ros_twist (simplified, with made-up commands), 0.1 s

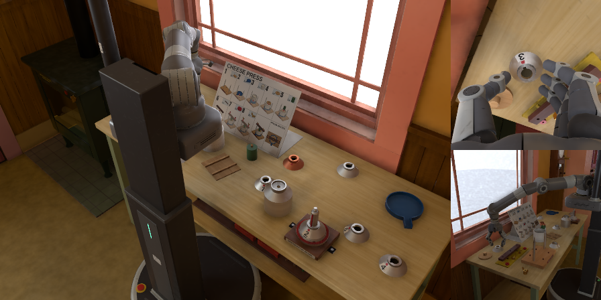R 572 527 59, -4 -2 -100, -84 -55 5, 60, tips 0 -43 176, 30 41 178, 0 41 178, -30 41 178. Base. Camera -654 -915 1219, 54 55 -64, 68 -73 -5

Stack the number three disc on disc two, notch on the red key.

twist: {linear: {x: -0.011, y: -0.001, z: -0.067}, angular: {x: 0.00, y: 0.00, z: 0.00}}
gripper: {position: 0.048}
thumb: {thumb_x: 0.000, thumb_y: 0.061, thumb_z: 0.000}
index: {index_x: 0.000, index_y: -0.056, index_z: 0.000}
middle: {middle_x: 0.000, middle_y: -0.060, middle_z: 0.000}
ring: {ring_x: 0.000, ring_y: -0.061, ring_z: 0.000}
cmd_vel: {linear: {x: 0.000, y: 0.000}, angular: {z: 0.00}}
